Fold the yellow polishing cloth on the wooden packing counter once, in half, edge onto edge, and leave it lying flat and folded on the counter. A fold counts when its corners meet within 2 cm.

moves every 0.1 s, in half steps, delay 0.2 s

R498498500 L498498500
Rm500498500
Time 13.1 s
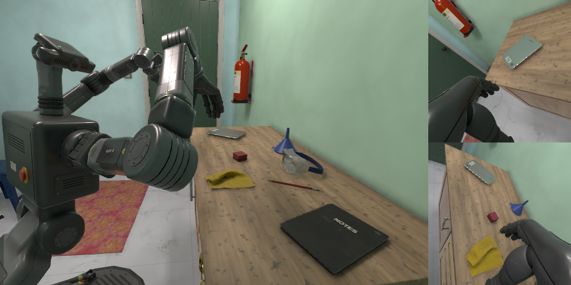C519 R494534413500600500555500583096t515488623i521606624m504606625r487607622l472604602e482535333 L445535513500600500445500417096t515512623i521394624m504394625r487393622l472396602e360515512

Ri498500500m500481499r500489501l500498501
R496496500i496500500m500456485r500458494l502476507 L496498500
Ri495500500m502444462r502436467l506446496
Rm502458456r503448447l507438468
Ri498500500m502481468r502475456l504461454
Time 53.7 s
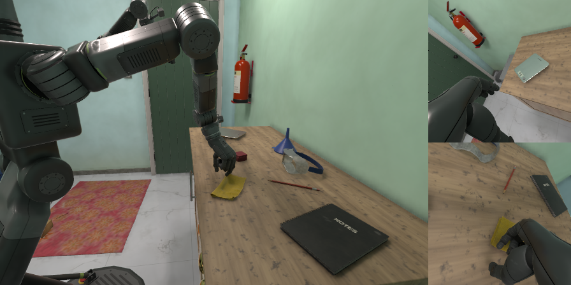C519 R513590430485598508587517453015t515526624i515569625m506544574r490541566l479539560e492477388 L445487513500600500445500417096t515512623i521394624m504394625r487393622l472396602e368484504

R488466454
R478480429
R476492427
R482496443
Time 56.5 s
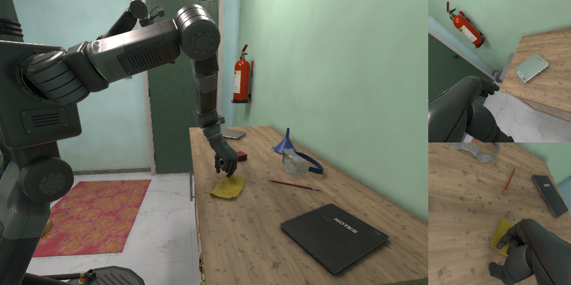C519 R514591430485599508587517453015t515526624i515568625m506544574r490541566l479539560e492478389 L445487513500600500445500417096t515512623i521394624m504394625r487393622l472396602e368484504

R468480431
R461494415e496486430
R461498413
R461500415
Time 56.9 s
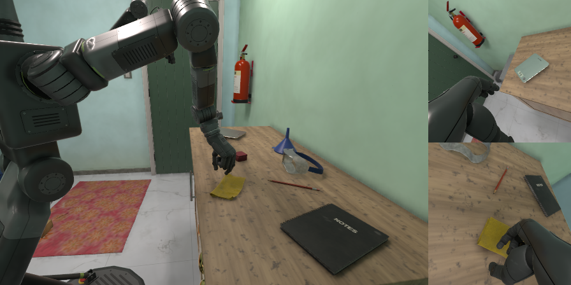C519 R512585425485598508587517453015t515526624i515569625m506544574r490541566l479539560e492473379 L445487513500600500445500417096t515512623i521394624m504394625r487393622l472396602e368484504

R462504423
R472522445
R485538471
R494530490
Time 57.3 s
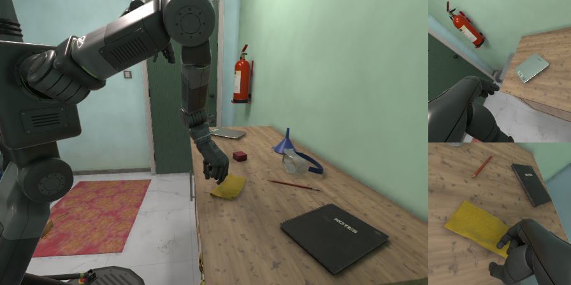C519 R504585405485598509587517453015t515526624i515569625m506544574r490541566l479539560e490473364 L445487513500600500445500417096t515512623i521394624m504394625r487393622l472396602e368484504

R498512498
hold
R496500500
hold
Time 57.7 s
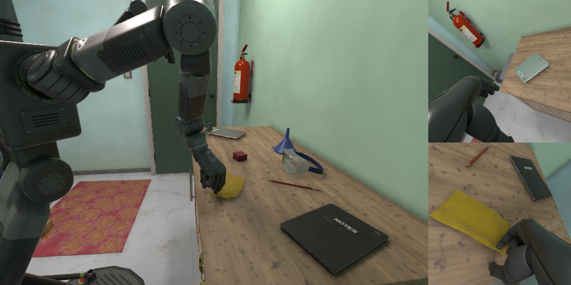C519 R503591402485599508587517453015t515526624i515568625m506544574r490541566l479539560e492477362 L445487513500600500445500416096t515512623i521394624m504394625r487393622l472396602e368484504

R498488500
R498468500e488472494
R504442492e475450483
R517422479e461430471
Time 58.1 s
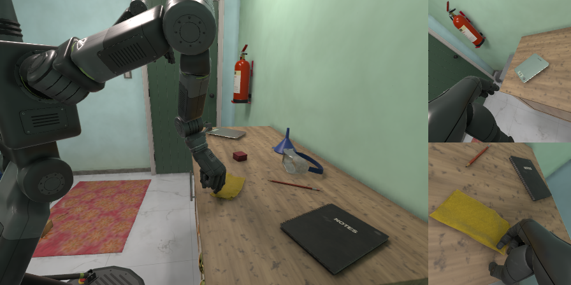C519 R502590401485599508587517453015t515526624i515568625m506544574r490541566l479539560e491476362 L445487513500600500445500417096t515512623i521394624m504394625r487393622l472396602e368484504

R531420461498500498500e451428462
R546428447498500496500e449432464
R546444443498500496500
R537456455498500496500
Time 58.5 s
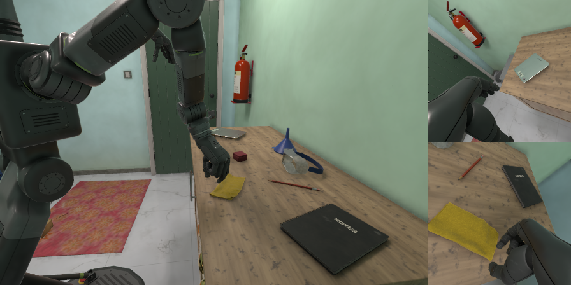C519 R506577398485599508587517453015t515526624i515569625m506544574r490541566l479539560e484464357 L445487513500600500445500417096t515512623i521394624m504394625r487393622l472396602e368484504

R523474473
R510486488
hold
hold
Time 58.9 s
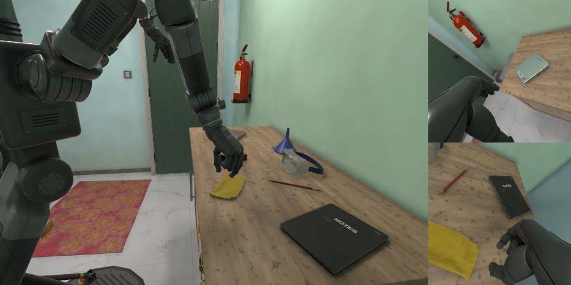C519 R514568388488599507587514453015t515526624i515569625m506544574r490541566l479539560e477456352 L445487513500600500445500417096t515512623i521394624m504394625r487393622l472396602e368484504

hold
hold
hold
hold
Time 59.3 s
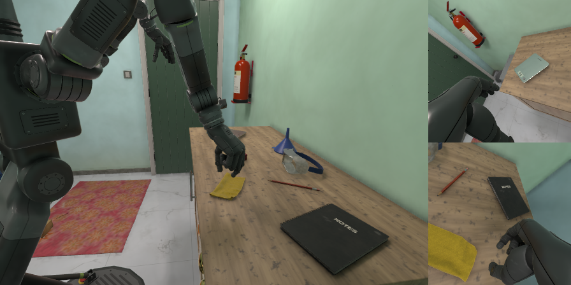C519 R515568388488599507587514453015t515526624i515569625m506544574r490541566l479539560e477455352 L445487513500600500445500417096t515512623i521394624m504394625r487393622l472396602e368484504

hold
hold
hold
hold
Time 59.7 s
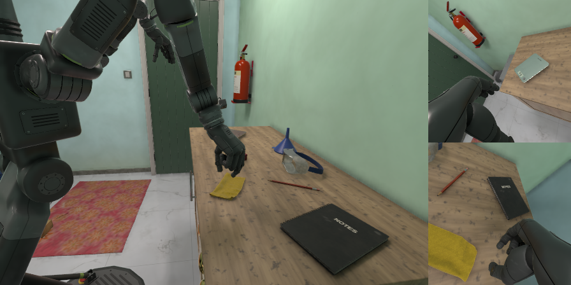C519 R515568388488599507587514453015t515526624i515569625m506544574r490541566l479539560e477455352 L445487513500600500445500417096t515512623i521394624m504394625r487393622l472396602e368484504

hold
hold
hold
hold
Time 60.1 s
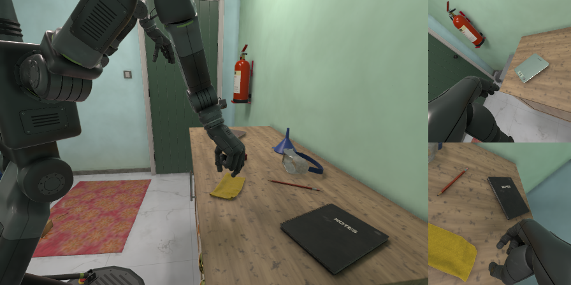C519 R515568388488599507587514453015t515526624i515569625m506544574r490541566l479539560e477455352 L445487513500600500445500417096t515512623i521394624m504394625r487393622l472396602e368484504

done
